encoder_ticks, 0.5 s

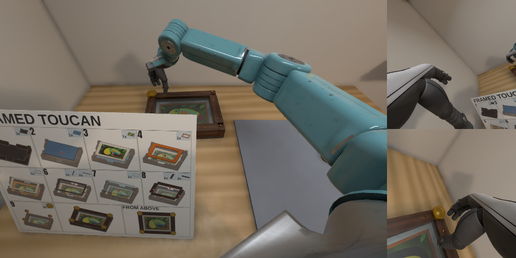R joints 92 28 -72 70 58 -67 32, 705 -170 103, 0 0 -100, 98 18 0, 50, tips 15 14 125, 24 80 125, 6 79 126. L joints 22 139 51 116 118 -72 58, 387 192 483, 31 0 -95, -95 0 -31, 96, tips 15 12 123, 21 -106 124, 4 -106 125. Torso joints 208. Base. Head -28 49. Camera 180 -34 458, 58 -31 -75, -47 -88 0
3092,2368,1233,2845,2706,1290,2409,50,15,14,125,24,80,125,6,79,126,2301,3629,2629,3364,3386,1227,2713,96,15,12,123,21,-106,124,4,-106,125,208,0,0,2048,1730,2606

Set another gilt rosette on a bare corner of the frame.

3092,2367,1233,2845,2705,1289,2411,51,15,14,125,24,80,125,6,79,126,2302,3626,2628,3365,3385,1227,2712,96,15,12,123,21,-106,124,4,-106,125,208,-15,-27,1902,1730,2605
